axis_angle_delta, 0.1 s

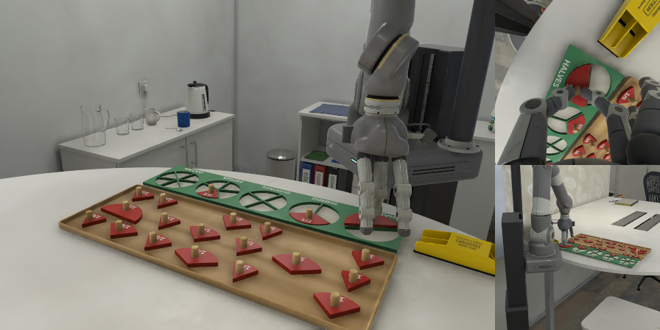R 241 284 47, 4 8 -100, 34 94 9, 8, tips 0 -17 176, 30 112 167, 0 15 178, -30 111 167. Base. Camera 666 904 393, -26 -90 -35, -96 27 1

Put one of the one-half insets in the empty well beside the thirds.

position: 0.0 0.0 -0.3; rotation: 0.65 -0.67 0.36 0.1; gripper: 0.0; thumb: 0.0 0.2 -0.1; index: 0.0 0.1 0.0; middle: 0.0 -0.5 -0.2; ring: 0.0 0.0 0.0
base: 0.0 0.0 0.0
